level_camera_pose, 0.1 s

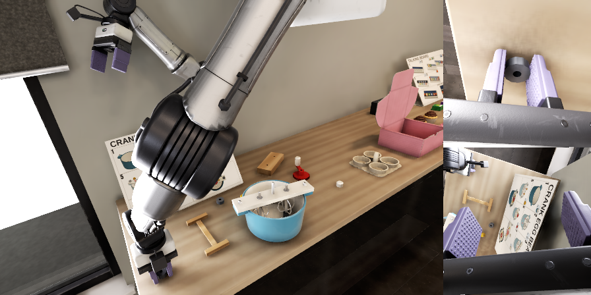R -318 61 699, -28 87 -41, -82 1 57, 94. L -215 540 422, 0 100 0, 87 0 48, 26. Base. Camera 555, -5 44 90, 99 11 0
R421515425472587459418501557094 L446635355500600500587500548026 B500500500

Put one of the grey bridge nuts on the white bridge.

L446634356500600500588500548000
